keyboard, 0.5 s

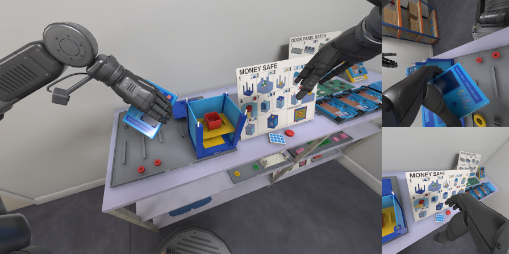R 283 179 307, -21 98 4, 53 8 85, 86, tips 15 -2 125, 21 98 126, 4 100 125, -13 97 122, -28 96 106. L -141 265 328, 3 84 53, -83 -28 49, 96, tips 18 25 117, 21 -110 120, 4 -109 125, -12 -109 121, -28 -105 102. Base. Head 12 38. Camera 472, -2 73 69, 100 3 0

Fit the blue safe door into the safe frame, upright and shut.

R> a100 r13 w28 k7 j14 x17 thumb 0 5 0 index 0 -9 0 middle 0 -9 0 ring 0 -8 0 little 0 -7 2 L> d21 r20 w5 i8 e9 j2 thumb -1 0 1 ring 1 0 0
